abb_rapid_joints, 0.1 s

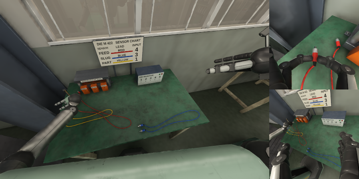R joints 58 129 -41 132 -29 46 -153, 389 -358 497, 54 58 -62, 52 -80 -30, 126, tips 0 -75 145, 23 74 147, 0 74 147, -23 74 147. L joints 14 42 -32 91 26 -73 141, 606 501 61, 47 61 -64, 72 -68 -12, 8, tips 0 15 128, 23 -103 129, 0 -10 131, -23 -102 130. Torso joints 768. Base. Camera 129 -8 719, 63 -6 -77, -9 -100 0
T_ROB_R: MoveAbsJ [58.4,128.8,-41.4,131.5,-29.5,45.7,-152.7], vmax, fine, tool0;
T_ROB_R: g_MoveTo 126.1;
T_ROB_R: Set_thumb [0.0,-75.3,145.1];
T_ROB_R: Set_index [23.0,73.6,146.7];
T_ROB_R: Set_middle [0.0,73.6,146.7];
T_ROB_R: Set_ring [-23.0,73.6,146.7];
T_ROB_L: MoveAbsJ [13.5,42.2,-32.0,90.7,26.1,-72.6,141.3], vmax, fine, tool0;
T_ROB_L: g_MoveTo 7.6;
T_ROB_L: Set_thumb [0.0,15.3,128.2];
T_ROB_L: Set_index [23.0,-103.1,128.6];
T_ROB_L: Set_middle [0.0,-10.0,131.1];
T_ROB_L: Set_ring [-23.0,-102.0,129.8];
Set_torso [767.9];
Set_base [0.0,0.0,0.0];

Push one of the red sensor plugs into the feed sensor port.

T_ROB_R: MoveAbsJ [58.3,128.7,-41.4,131.5,-29.5,45.6,-152.7], vmax, fine, tool0;
T_ROB_L: MoveAbsJ [8.3,42.5,-27.5,96.4,20.9,-68.1,138.6], vmax, fine, tool0;
T_ROB_L: g_MoveTo 0.0;
T_ROB_L: Set_thumb [0.0,-2.5,116.0];
T_ROB_L: Set_index [23.0,-103.3,128.4];
T_ROB_L: Set_middle [0.0,19.0,106.0];
T_ROB_L: Set_ring [-23.0,-103.4,129.3];
Set_base [-0.1,0.0,0.0];
